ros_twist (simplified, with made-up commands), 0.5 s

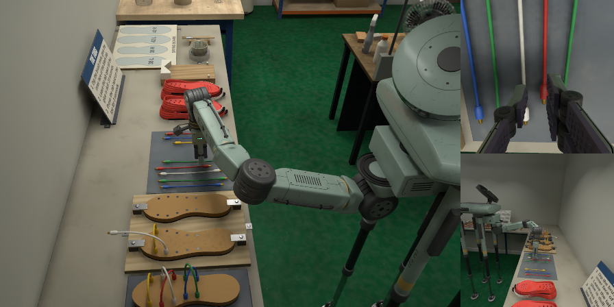R 703 -322 59, -3 0 -100, 0 -100 0, 21. Base. Camera 736 752 1027, -9 -74 -66, -99 10 3

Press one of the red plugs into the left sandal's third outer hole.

twist: {linear: {x: -0.004, y: -0.017, z: -0.015}, angular: {x: 0.00, y: 0.05, z: 0.00}}
gripper: {position: 0.021}
cmd_vel: {linear: {x: 0.000, y: 0.000}, angular: {z: 0.000}}
